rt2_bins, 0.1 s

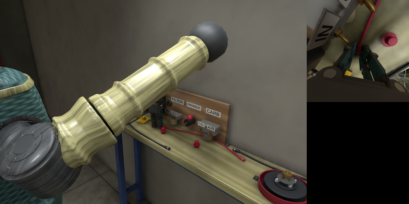R 781 -71 20, 13 2 -99, -97 -18 -13, 21. Camera -135 -634 565, 79 50 -36, 53 -85 -2

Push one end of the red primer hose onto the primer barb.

0 128 128 128 128 127 128 235
